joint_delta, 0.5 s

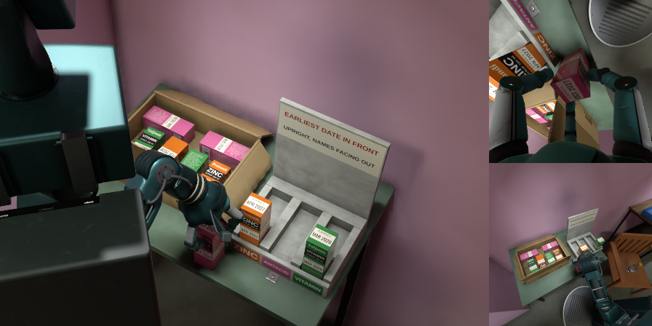R joints 43 -13 134 -34 -89 -125, 239 -232 897, 13 -12 -98, 24 97 -9, 62, tips 0 -40 152, 33 19 152, -35 20 152. Torso joints 722. Camera -525 -99 2002, 63 -17 -76, -22 -97 3

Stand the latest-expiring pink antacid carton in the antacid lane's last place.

R509523551504443459501t500500500i501500500m500500500
